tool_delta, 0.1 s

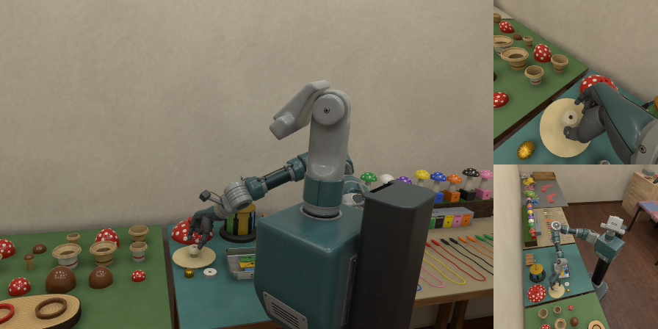R -139 592 1095, -31 93 -22, -58 0 82, 33, tips 15 13 124, 15 80 126, 6 44 74, -10 40 66, -21 39 59. Base. Camera 653, 1 29 96, 100 -5 0

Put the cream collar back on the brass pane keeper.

R491500518500500500493t500505500i500495500m500500500r500500500l500500500 B500500500
